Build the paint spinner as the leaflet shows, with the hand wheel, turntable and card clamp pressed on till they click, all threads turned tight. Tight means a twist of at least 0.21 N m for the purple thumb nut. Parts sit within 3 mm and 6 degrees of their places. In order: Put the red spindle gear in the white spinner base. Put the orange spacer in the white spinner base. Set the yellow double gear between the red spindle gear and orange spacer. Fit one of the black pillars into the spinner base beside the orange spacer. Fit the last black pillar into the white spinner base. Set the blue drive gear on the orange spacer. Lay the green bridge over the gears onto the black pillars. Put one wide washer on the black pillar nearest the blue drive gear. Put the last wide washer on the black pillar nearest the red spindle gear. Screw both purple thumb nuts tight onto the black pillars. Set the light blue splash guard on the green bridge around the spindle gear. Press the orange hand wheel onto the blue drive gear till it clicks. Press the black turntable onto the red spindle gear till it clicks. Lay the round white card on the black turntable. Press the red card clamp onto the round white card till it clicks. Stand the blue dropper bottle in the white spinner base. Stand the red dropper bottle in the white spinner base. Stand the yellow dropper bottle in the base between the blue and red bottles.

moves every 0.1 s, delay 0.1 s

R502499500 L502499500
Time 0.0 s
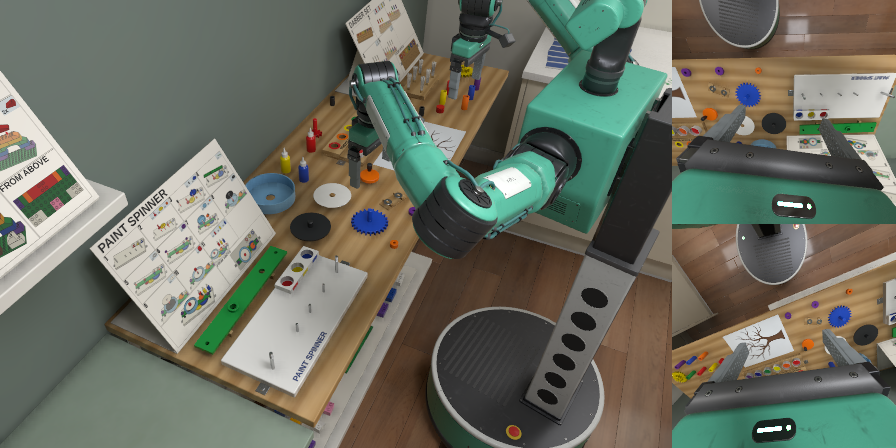C543 R579675562500600499439499421110e625626644 L519689494500600499439499421110e546640405

B501497502
B505488506
B511476511
B516466516
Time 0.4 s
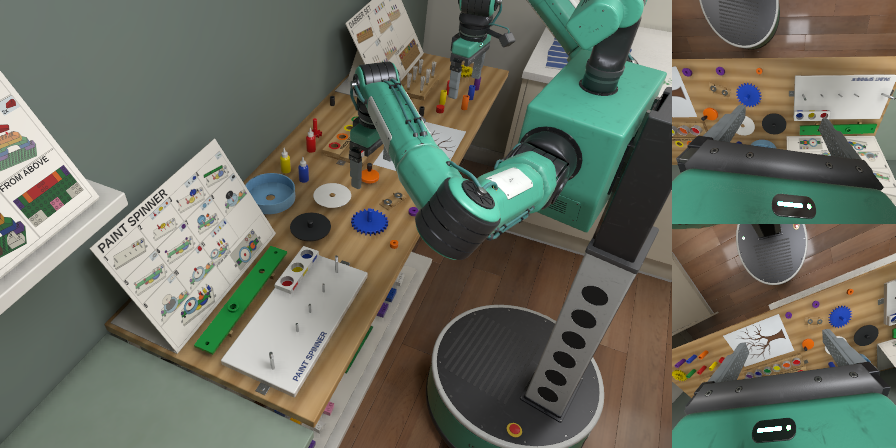C543 R579675563500600500440500420110e624626646 L520689495500600500440500420110e547640407

B519457520
B522450523
B525445526
B526444527
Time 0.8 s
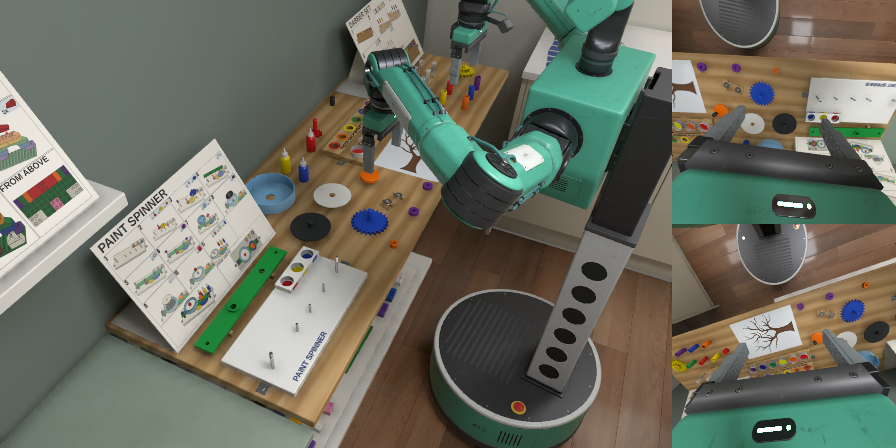C543 R581675582500600499445499416110e621627664 L527688509500600499446499416110e558639421

B525444527
B523448525
B521453522
B518461518
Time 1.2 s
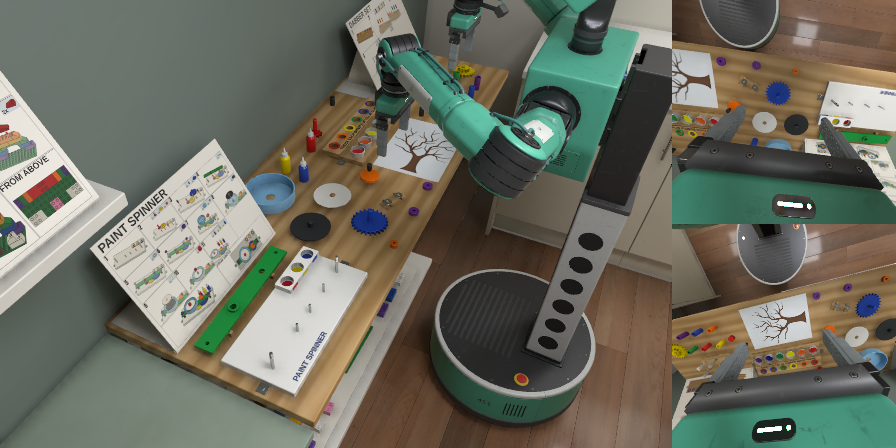C543 R582675601500600499452499412110e615626686 L534688525500600499452499412110e573640439

B513471514
B508482509
hold
hold
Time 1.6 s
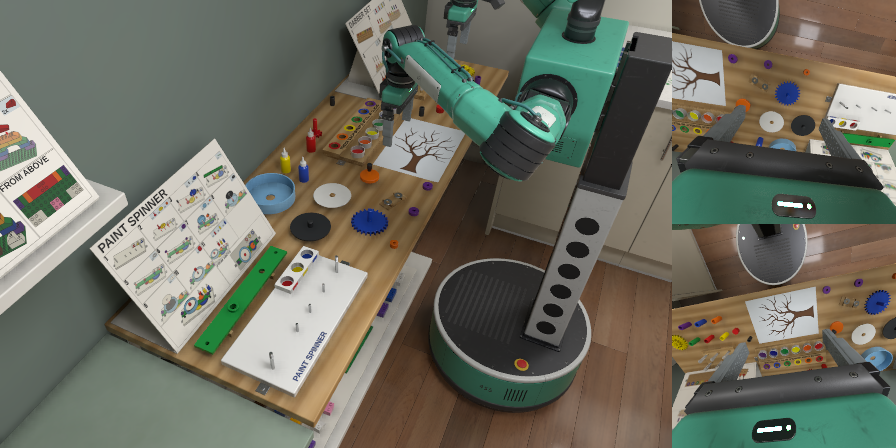C543 R582675611500600499455499411110e611626699 L536688533500600499456499410110e579641450

hold
hold
hold
hold
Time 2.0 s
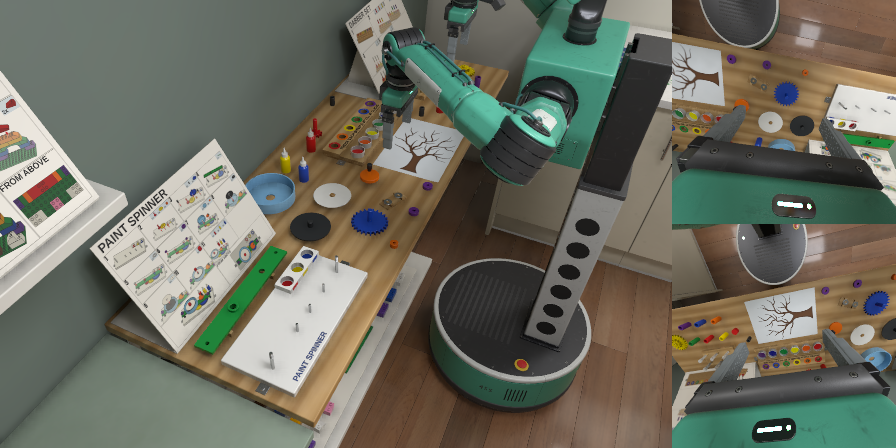C543 R582675609500600499455499411110e611626699 L536689531500600500456500410110e579641450

hold
hold
hold
hold
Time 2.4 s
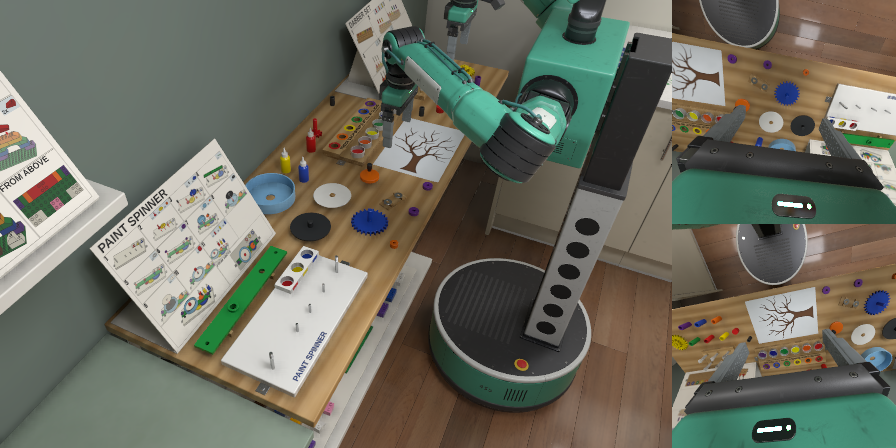C543 R582675610500600499455499411110e611626699 L536689532500600499456500410110e579640450

R504499511 L502507492500500500460
R506500522 L503515483500500500460
R506500524 L503518480500500501460e501545484
R506499523 L502518481500500501460e507532487
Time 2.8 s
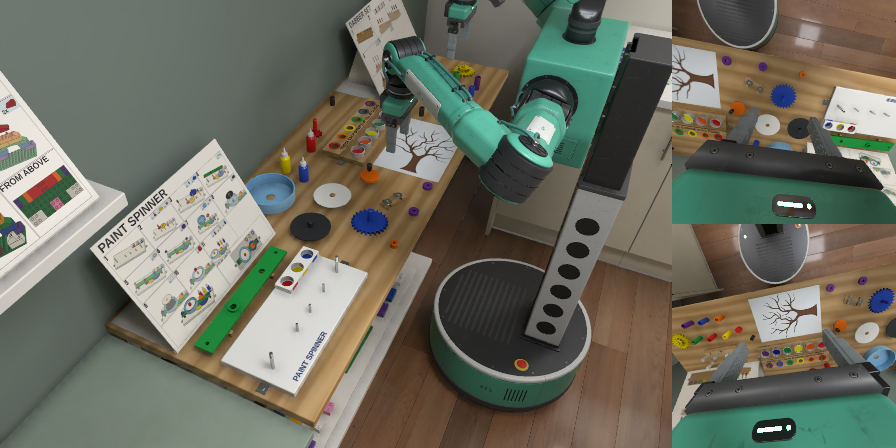C543 R583675616500600499455499411110e613628703 L536693527500600500456500410063e579649446

R507499523 L502518481500500500476e517508491
R508499527 L503520479e525496491
R510499537 L502529475
R511500544e529514530 L498534481
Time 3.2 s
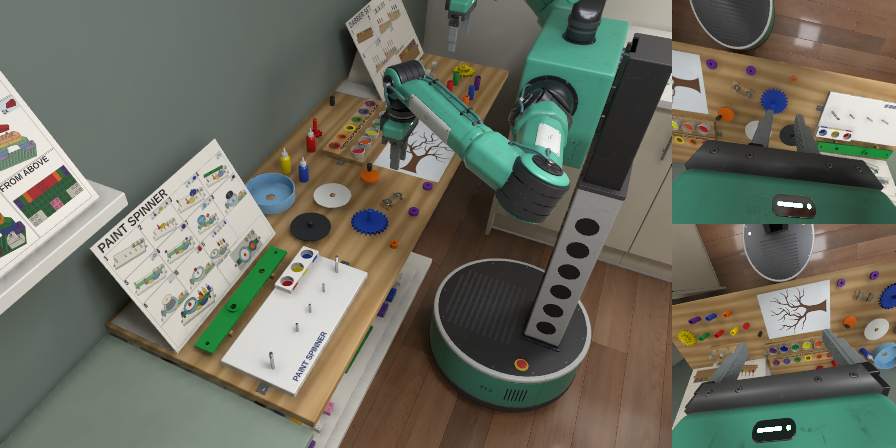C543 R585675627500600499455499411110e620631712 L537703517500600500456500410031e587656441

R510500544e531513528 L491525506
R508499541e529513525 L484515529
R506500536e525513520 L483509535
R506500531e522511515 L487505531e443587523
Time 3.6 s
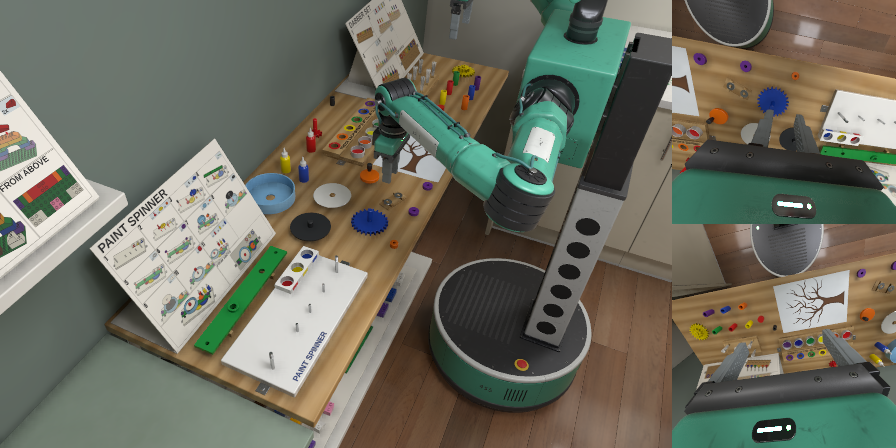C543 R589675646499600499455499411110e633637725 L531713522500600500456500410031e582662442

R508499528e521511514 L490503529e449579531
R510498529e522511514 L490501534e451559539
R510499535e526513515 L486502544e451540546
R508500535e525513513 L482503551e453521549
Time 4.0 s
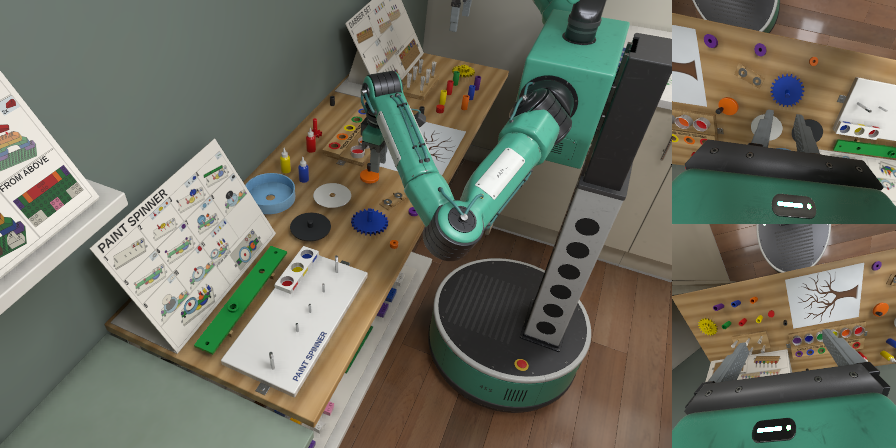C543 R591675659500600499455499411110e644642732 L525715536500600500456500410031e560693454

R506500526 L481504553e459507545
R504500515 L481504551e464497543
L482504549e469490540
L482504549e472485540
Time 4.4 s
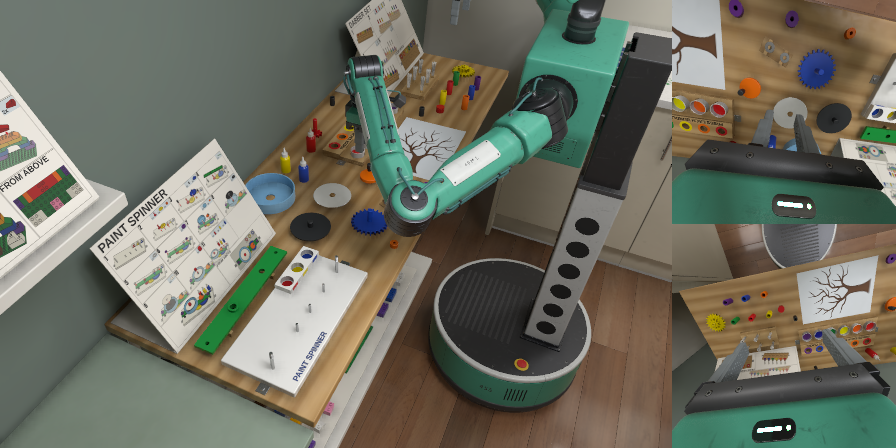C543 R593675670500600499455499411110e653647736 L516717560501600499456499410031e541698475

L481504549e475482540
R502499500 L481505550e478478539
L481505550e480481543
L481504549e483491545
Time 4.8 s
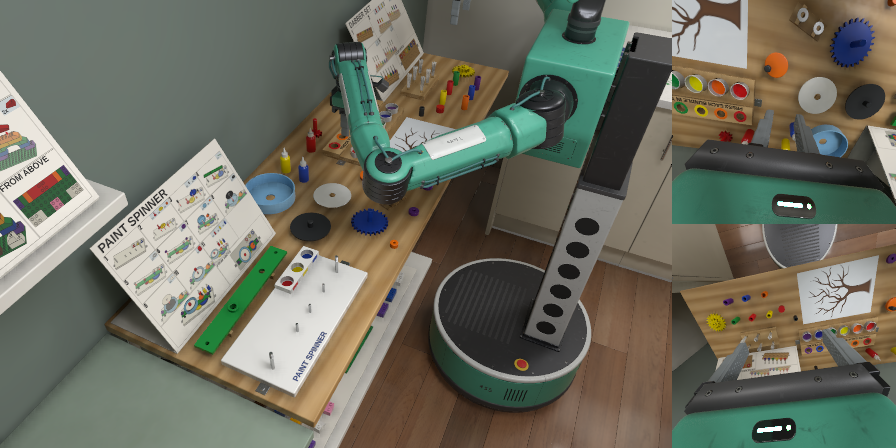C543 R593675669500600500455500411110e653646736 L507720582500600499456499410031e529690493

L481504550
L480505550
L481506550
L481506550
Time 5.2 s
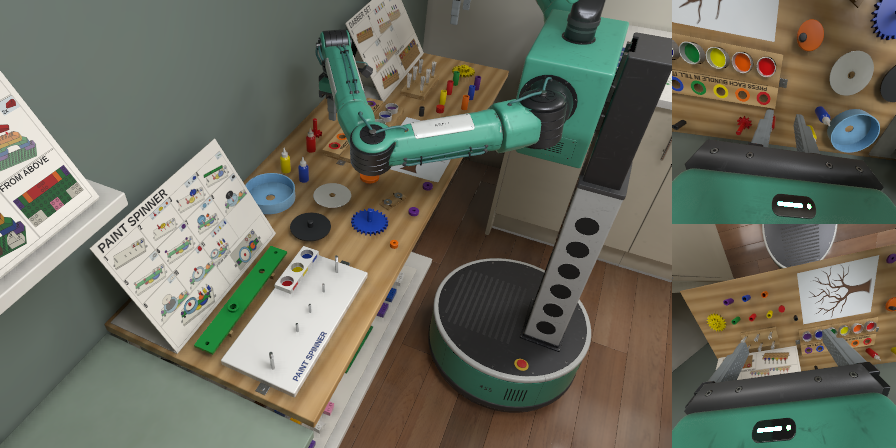C543 R593675670500600500455500411110e653647736 L498722604500600499456499410031e522687515

L481505550
L480506549
L480508549e504495555
L482513546
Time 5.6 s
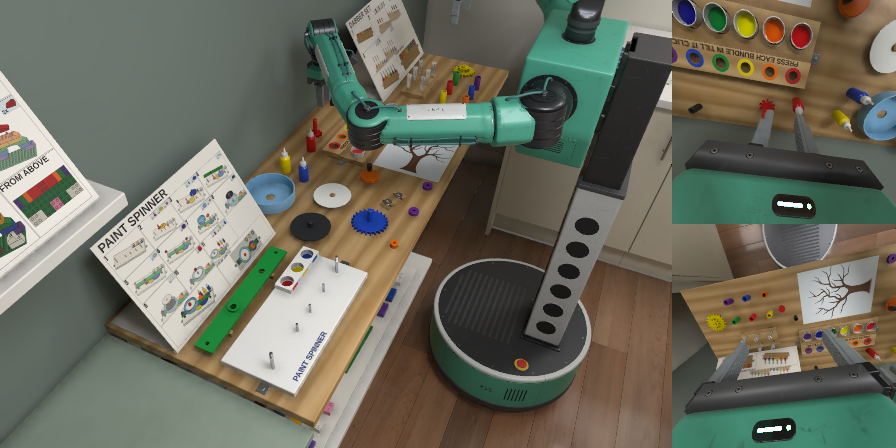C543 R593675670500600500455499411110e653647736 L489724627500600499456499410031e521687539

L484520539
L488525528
L493524514
L496520504
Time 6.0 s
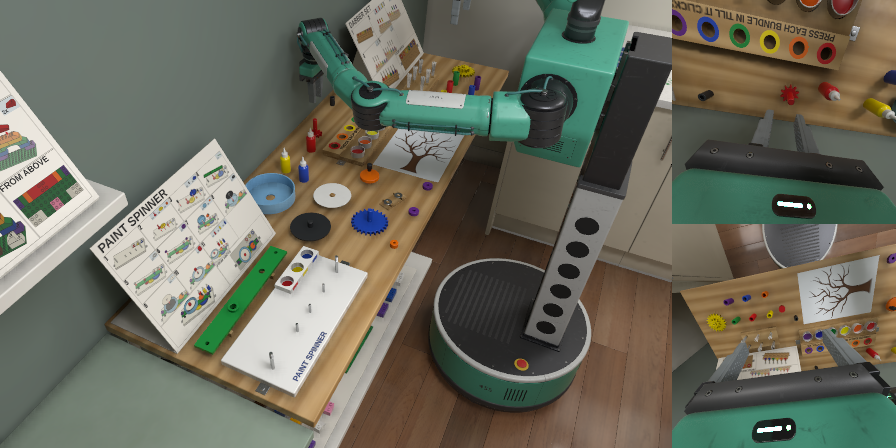C543 R593675670500600499455499411110e653646736 L483733643500600498456499410031e524686559

L498514500
L500509499
L501506498
L501503498
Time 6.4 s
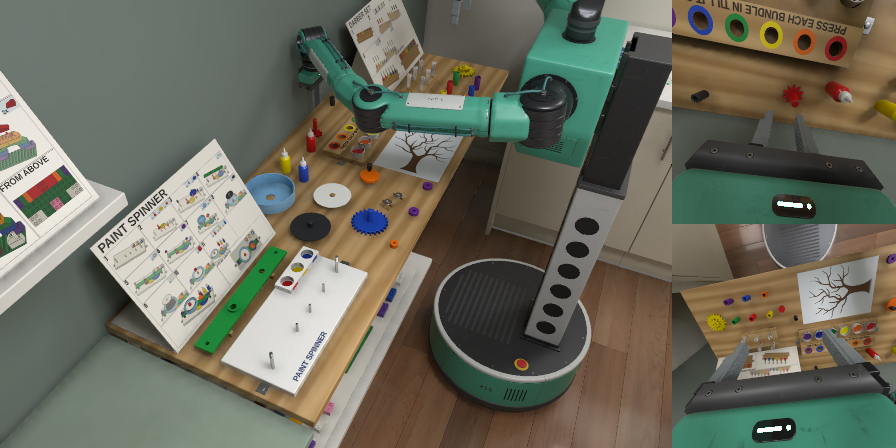C543 R593675670500600500455499411110e653646736 L482738644500600499456499410031e525690561

hold
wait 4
R501498498 L501498498
R501498497
hold
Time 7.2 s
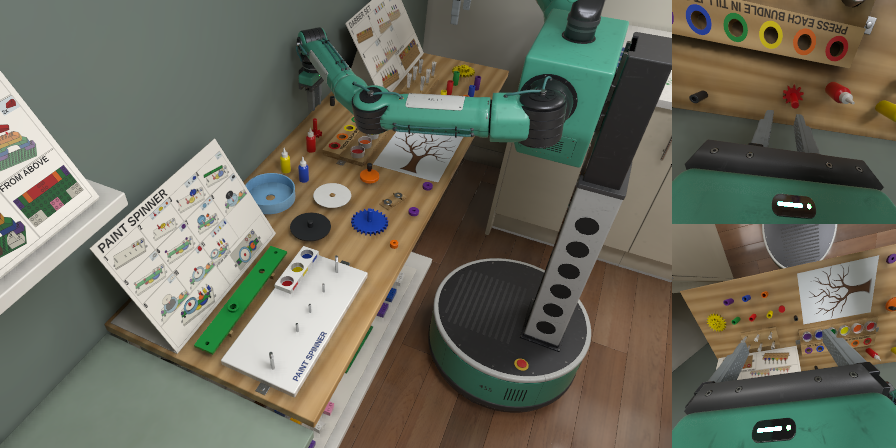C543 R593675670500600499455499411110e653646736 L482739643500600499456499410031e525690561

hold
hold
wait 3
L502506494
L502513489
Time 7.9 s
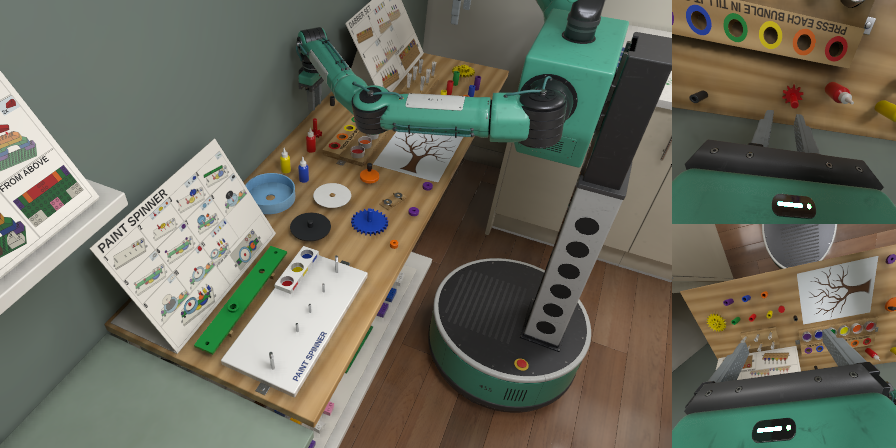C543 R593675669500600499455499411110e653646736 L482739643500600500456500410031e525690561

L501520486
L501524487
L501523492e500509497
L501518497
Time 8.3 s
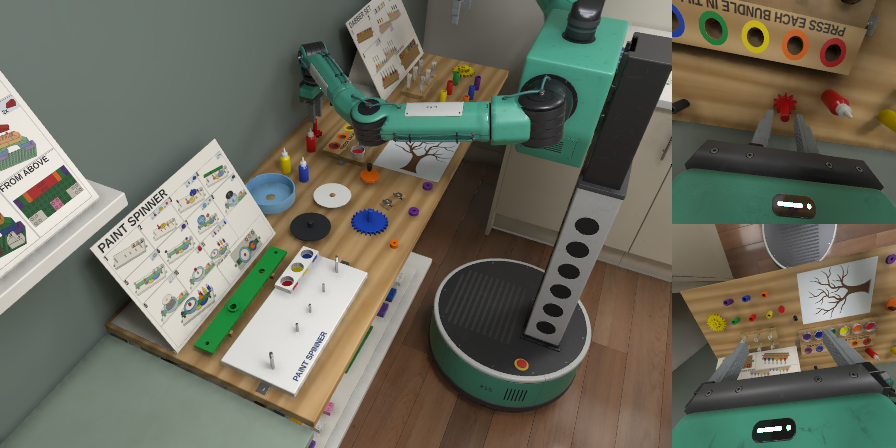C543 R593675669500600499455499411110e653646736 L482749638500600499456499410031e524695555

L501514499
L501511499
L501505499
hold
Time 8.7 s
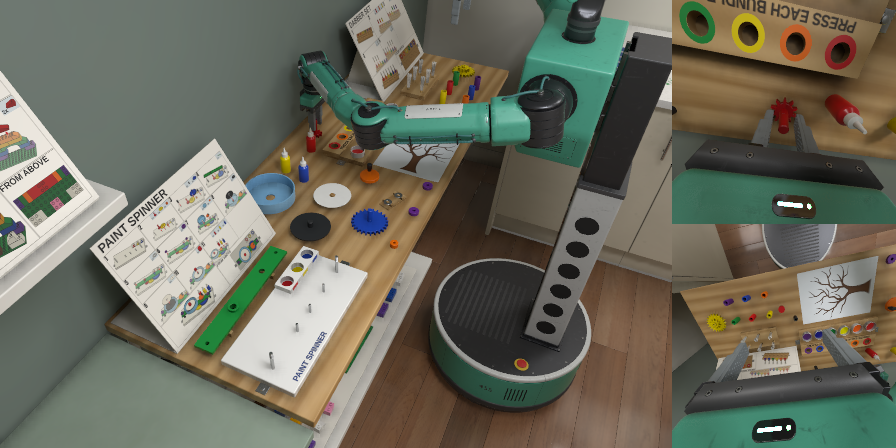C543 R593675669500600499455499411110e653646736 L482755638500600499456499410031e525698555

hold
L501499499500500500469
hold
hold
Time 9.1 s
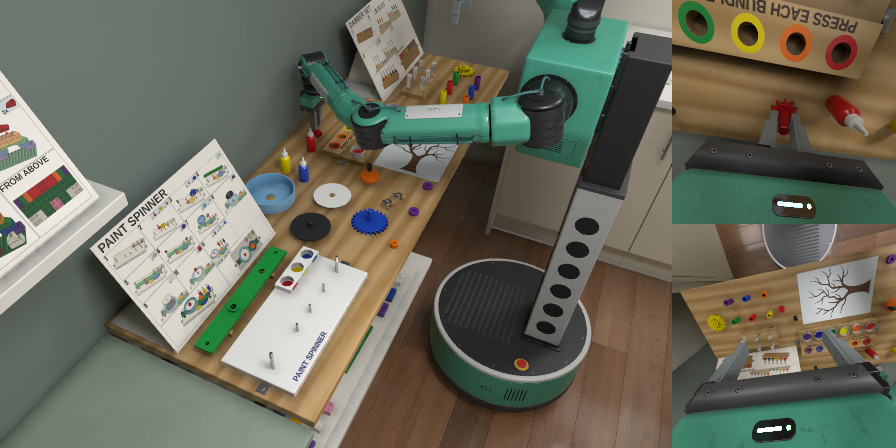C543 R593675669500600499455499411110e653646736 L483755638500600499456499410013e525698555

hold
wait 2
L500487499
L500473498
L501460494
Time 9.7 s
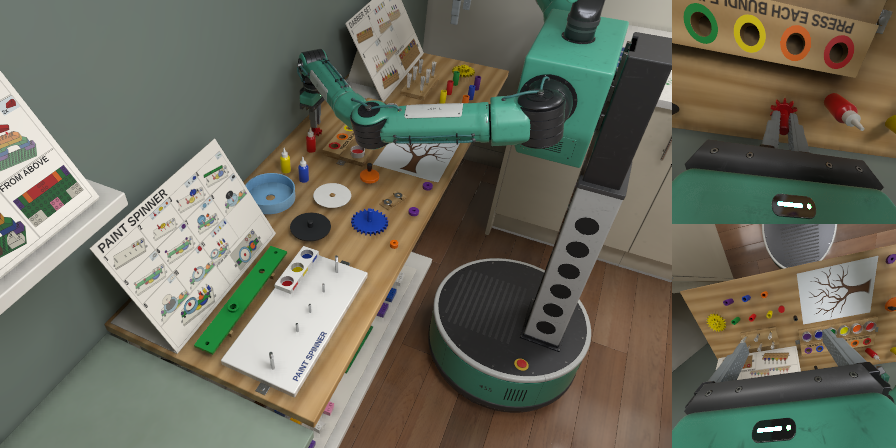C543 R593675669500600499455499411110e653646736 L482751638500600499456499410013e524697555

L501453489
L501453479
L500460468e493481474
L499474457
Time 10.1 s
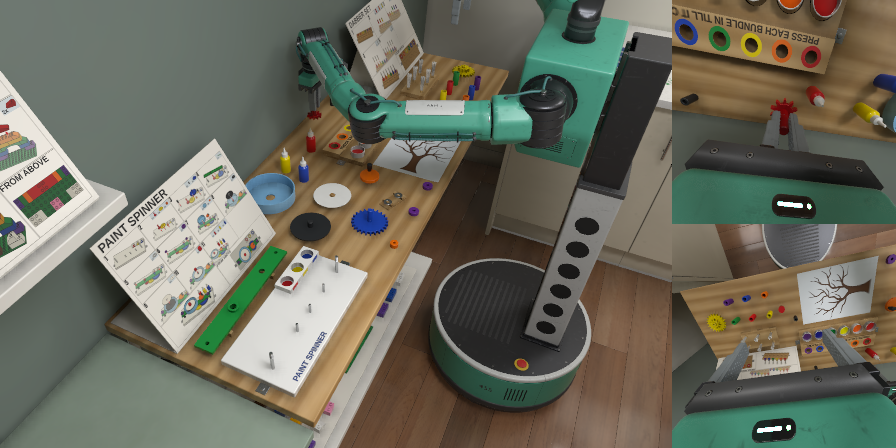C543 R593675669500600499455499411110e653646736 L483732632499600500456499410013e522690550

L499486449
L499495445
L500499444
L500500445
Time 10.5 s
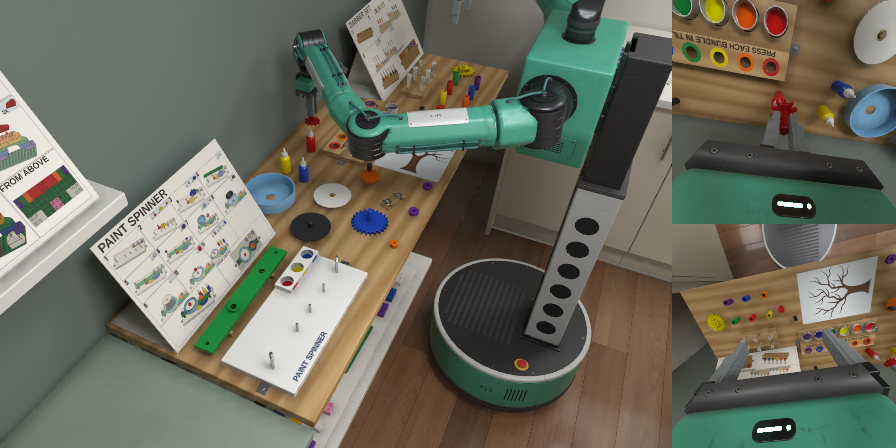C543 R593675669500600499455499411110e653646736 L482727610500600500456500410013e521687529

L500500445e507501453
L499500445e509498454
L499499446e511499457
L500499446e513501459
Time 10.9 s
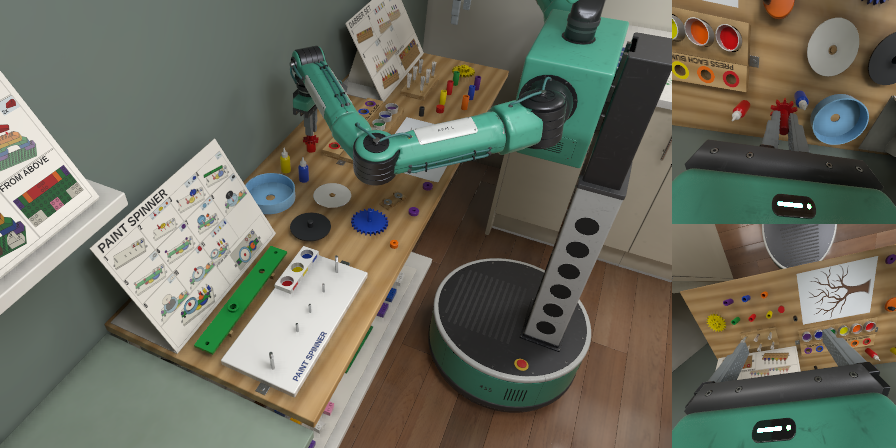C543 R593675669500600499455499411110e653646736 L482727585500600500456500410013e524688507

L500499446e515500460
L500500446e517497460
L499499447
L500498446
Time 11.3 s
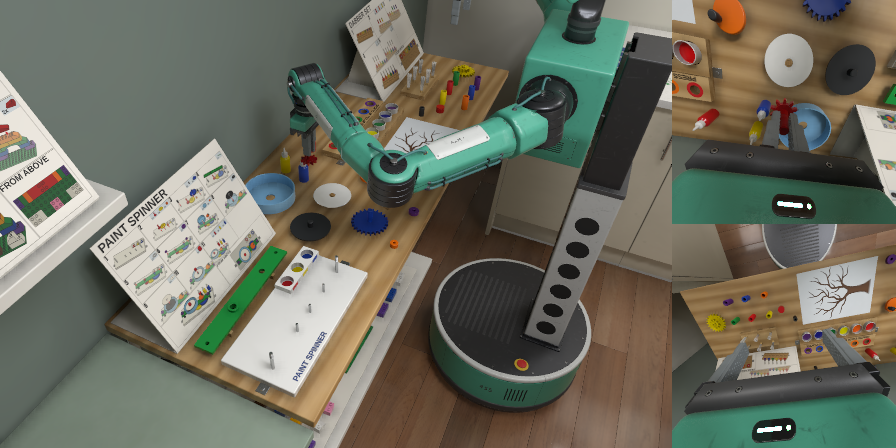C543 R593675669500600500455499411110e653646736 L481727562500600500456500410013e531687488

L500498446
L500499446
L500500447
L500499447
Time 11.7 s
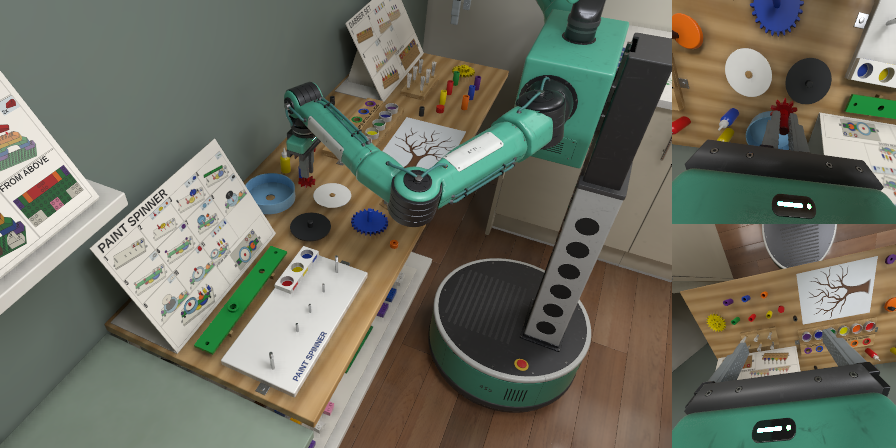C543 R593675669500600500455499411110e653646736 L481727537500600500456500410013e541686471

L500498448
L499499448
L499499447
L500499446
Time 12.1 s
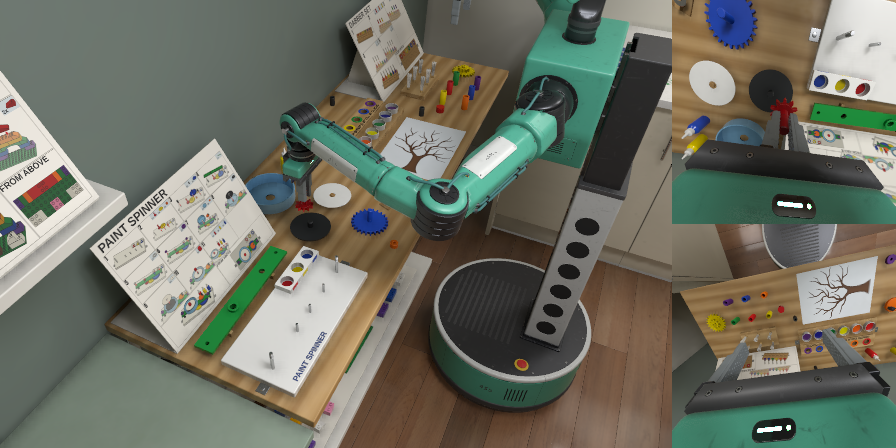C543 R593675669500600500455499411110e653646736 L481727514501600500456500410013e552684459

L500498447
L500498447
L500499447
L500499447
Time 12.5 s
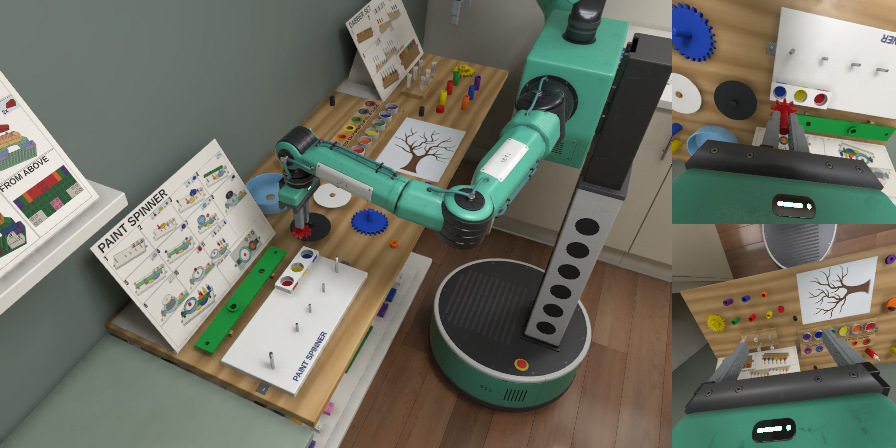C543 R593675669500600500455499411110e653646736 L480727490501600500456500410013e562682451

L500498447
L500498447
L500499447
L500499448
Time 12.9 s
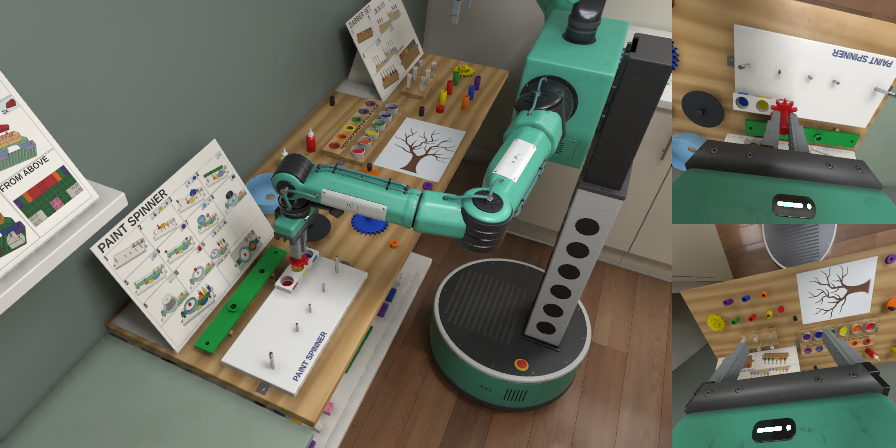C543 R593675669500600500455499411110e653646736 L480727466501600500456501410013e570679446

L500501448
L500507454
L500513461
L500515474
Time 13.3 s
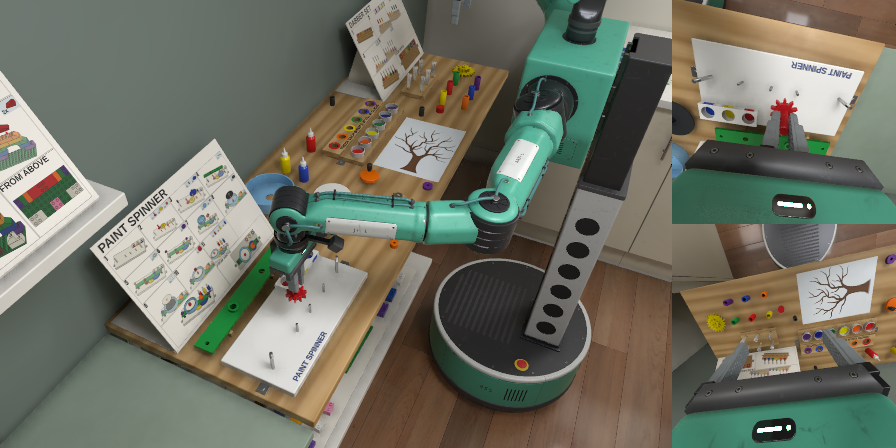C543 R593675669500600500455500411110e653647736 L480729444501600500456501410013e572678445

L501515487
L501512495
L501507499500500501500
L502504501
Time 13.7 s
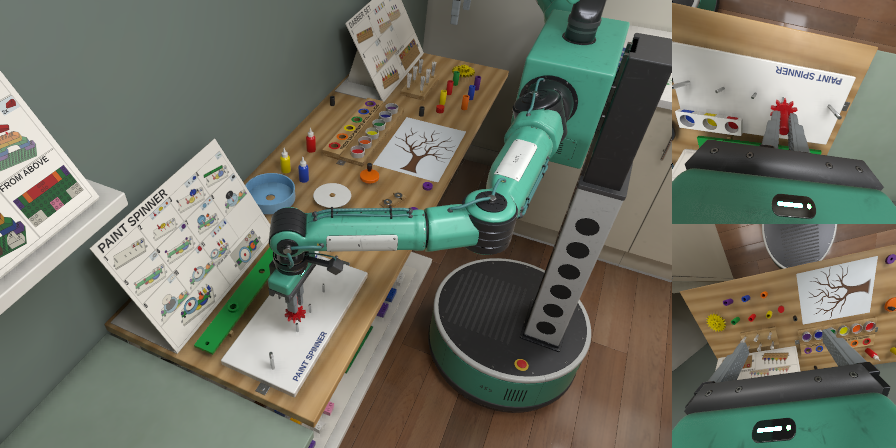C543 R593675669500600500455500411110e653647736 L479736438501600500456500410013e572679445

L502502500
L501501500
hold
hold
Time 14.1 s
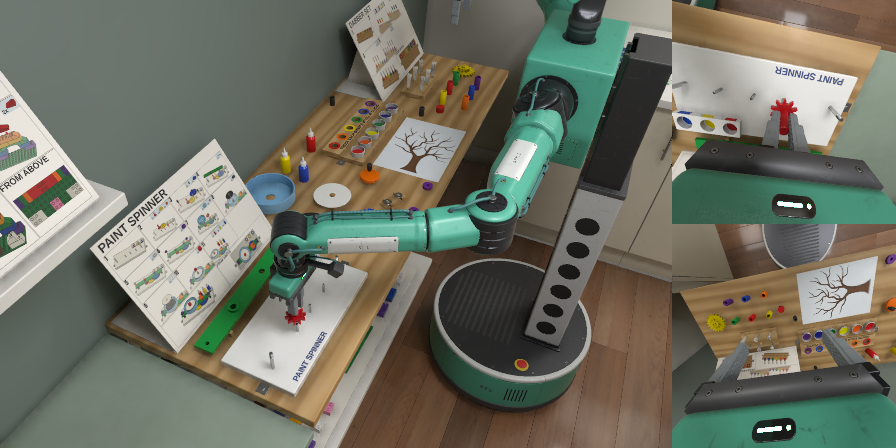C543 R593675669500600500455500411110e653647736 L479737438500600500456500410013e572679445

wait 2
L502498501
L502497502
L502498502
L502498501
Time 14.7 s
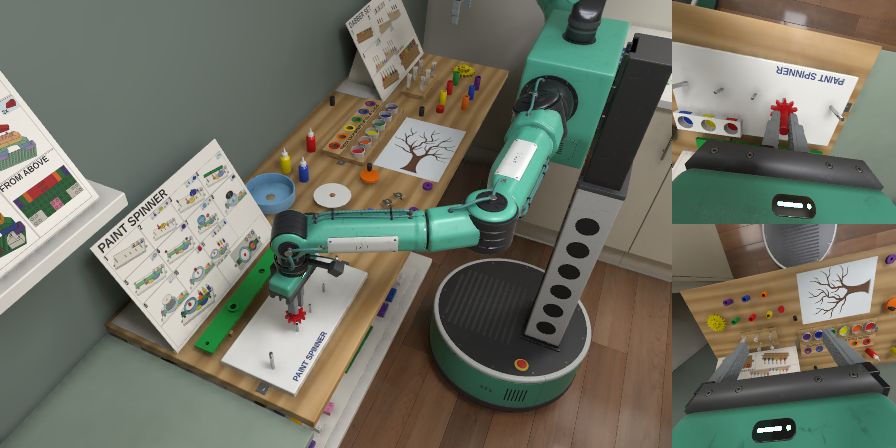C543 R593675669500600500455500411110e653647736 L480737438500600500456500410013e572679445

hold
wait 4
L503504500
L504510500499500500500
L504511500
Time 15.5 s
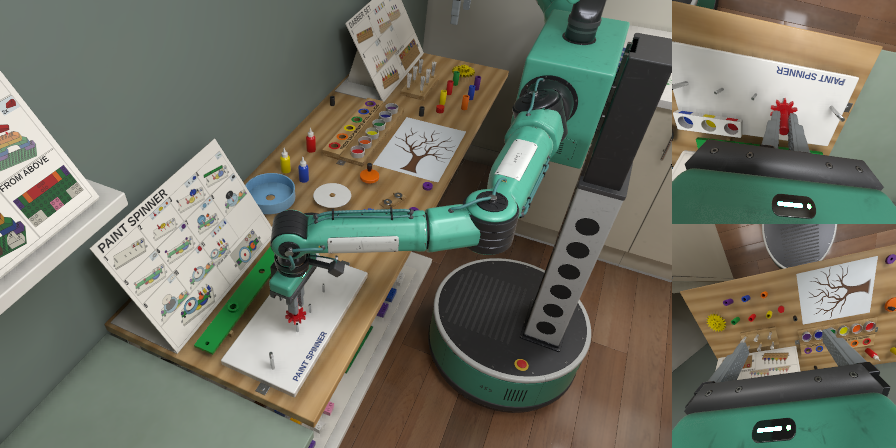C543 R593675669500600500455500411110e653647736 L480738438500600500456500410013e573679444

L502508501
L500506501
L499506501
L500505501
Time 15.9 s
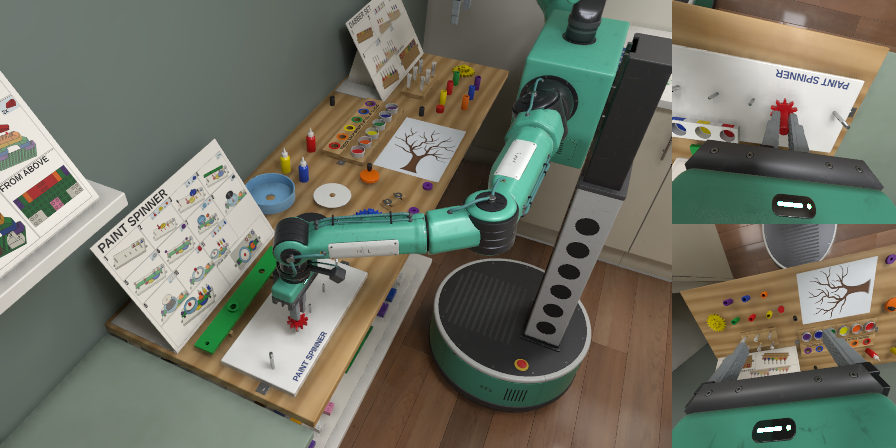C543 R593675669500600500455500411110e653647736 L480743438500600499456499410013e573679444

L502503501
L502501500
hold
hold
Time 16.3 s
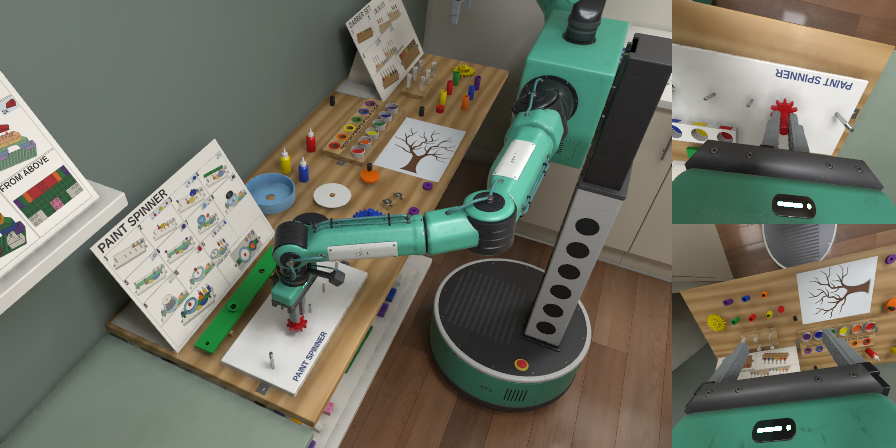C543 R593675669500600500455500411110e653647736 L480745438500600499456499410013e572679445

hold
L502506501
L502512501
L502511500
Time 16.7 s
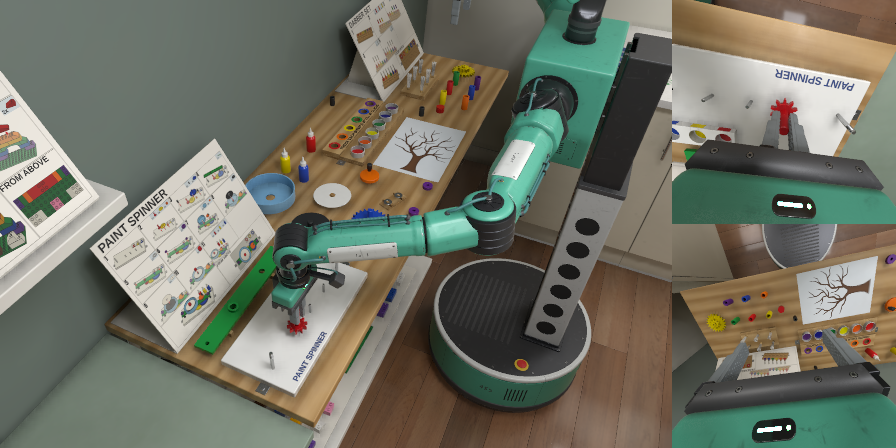C543 R593675669500600500455500411110e653647736 L480747438500600499456499410013e572679445

L502507500
L502503501
hold
hold
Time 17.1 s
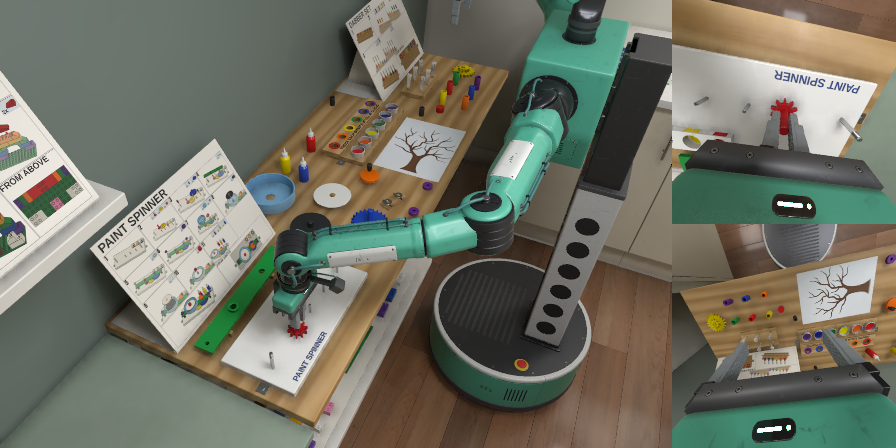C543 R593675669500600500455500411110e653647736 L480750438500600499456499410013e572680445

L502499501500500499510
hold
hold
hold
